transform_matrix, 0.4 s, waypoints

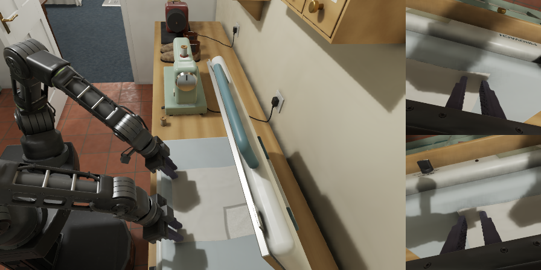R 571 -259 123, 46 1 -89, -2 100 0, 26. L 568 -39 124, 46 2 -89, -2 100 0, 26. Camera 572 -557 831, 13 70 -71, 99 -13 5
right matrix: -0.887 -0.022 0.462 0.571 -0.020 1.000 0.010 -0.259 -0.462 -0.001 -0.887 0.123; gripper: 0.026
left matrix: -0.887 -0.024 0.462 0.568 -0.020 1.000 0.015 -0.039 -0.462 0.005 -0.887 0.124; gripper: 0.026

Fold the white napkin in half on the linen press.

right matrix: -0.887 -0.022 0.461 0.571 -0.020 1.000 0.010 -0.260 -0.461 0.000 -0.887 0.120
left matrix: -0.887 -0.024 0.461 0.568 -0.019 1.000 0.015 -0.040 -0.462 0.005 -0.887 0.118
